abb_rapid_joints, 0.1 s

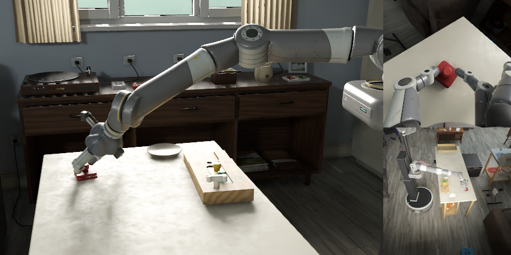R joints 16 86 51 49 89 -63 9, 933 -68 42, 53 -42 -74, -54 -84 9, 37, tips 0 -31 176, 30 124 157, 0 29 179, -30 124 157. Torso joints 779. Base. Camera 676 1216 563, -5 -95 -30, -100 5 0
MoveAbsJ [15.7,86.2,51.4,49.0,89.2,-63.3,8.7], vmax, fine, tool0;
g_MoveTo 37.0;
Set_thumb [0.0,-31.2,175.9];
Set_index [30.3,124.3,157.2];
Set_middle [0.0,29.1,178.5];
Set_ring [-30.3,124.2,156.9];
Set_torso [778.9];
Set_base [0.0,0.0,0.0];

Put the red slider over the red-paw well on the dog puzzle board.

MoveAbsJ [15.8,86.1,51.4,49.1,89.2,-63.2,8.8], vmax, fine, tool0;
g_MoveTo 19.0;
Set_thumb [0.0,-19.2,175.9];
Set_index [30.3,124.5,157.0];
Set_middle [0.0,17.1,178.5];
Set_ring [-30.3,124.3,156.8];
